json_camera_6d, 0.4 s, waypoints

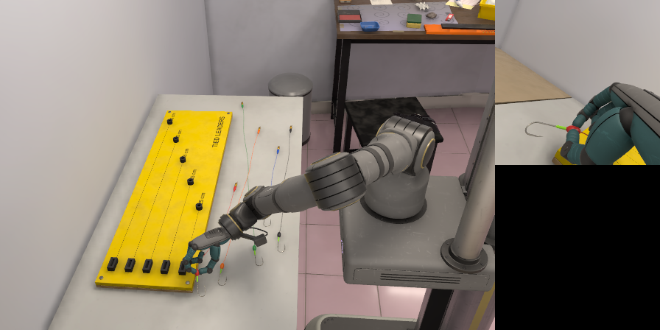R -116 244 1104, -30 95 13, -88 -22 -42, 0, tips 15 30 90, 15 46 92, 5 38 54. Base. Camera 935, -4 -78 -63
{"arm": {"position": [-0.116, 0.244, 1.104], "rotation": [0.369, 0.241, -0.898, -0.880, -0.219, -0.421], "gripper": 0.000, "thumb": [0.015, 0.030, 0.090], "index": [0.015, 0.046, 0.092], "middle": [0.005, 0.038, 0.054]}, "base": [0.000, 0.000, 0.000]}

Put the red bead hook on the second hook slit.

{"arm": {"position": [-0.146, 0.212, 1.101], "rotation": [0.613, 0.579, -0.537, -0.626, -0.058, -0.777], "gripper": 0.000, "thumb": [0.016, 0.039, 0.086], "index": [0.018, 0.038, 0.087], "middle": [0.005, 0.038, 0.053]}, "base": [0.000, 0.000, 0.000]}
